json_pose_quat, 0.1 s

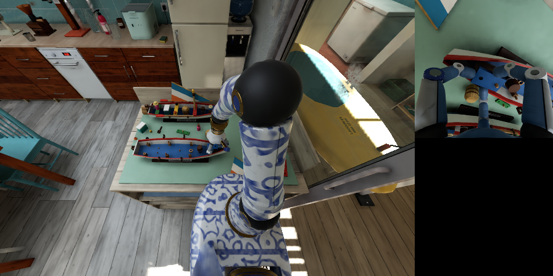R 374 114 949, -2 6 -100, 3 100 6, 36, tips 0 -25 132, 23 12 132, -23 13 132. Base. Head 0 57. Camera 10 151 1594, 55 0 -84, 0 -100 0
{"arm": {"position": [0.374, 0.114, 0.949], "rotation": [0.009, -0.013, -0.999, -0.029], "gripper": 0.036, "thumb": [0.000, -0.025, 0.132], "index": [0.023, 0.012, 0.132], "middle": [-0.023, 0.013, 0.132]}, "base": [0.000, 0.000, 0.000], "head": [-0.003, 0.993]}

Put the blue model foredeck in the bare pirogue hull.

{"arm": {"position": [0.374, 0.114, 0.943], "gripper": 0.021, "thumb": [0.000, -0.024, 0.132], "index": [0.019, 0.012, 0.130], "middle": [-0.019, 0.011, 0.130]}}
